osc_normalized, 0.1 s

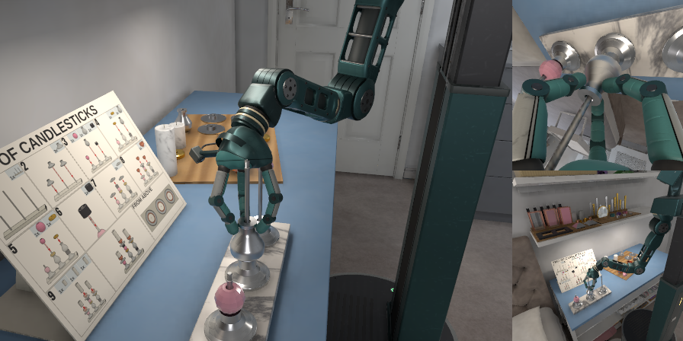R 270 461 886, -15 40 -90, -66 -72 -21, 27, tips 0 -26 152, 13 8 146, -21 12 153. Base. Camera 112 1040 1285, 21 -87 -45, -97 -24 1

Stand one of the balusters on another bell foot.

[0.000, -0.001, 0.005, 0.000, 0.000, 0.000, 0.42, 0.000, -0.011, -0.001, 0.031, 0.019, 0.011, -0.014, 0.010, -0.001, 0.000, 0.000, 0.000]
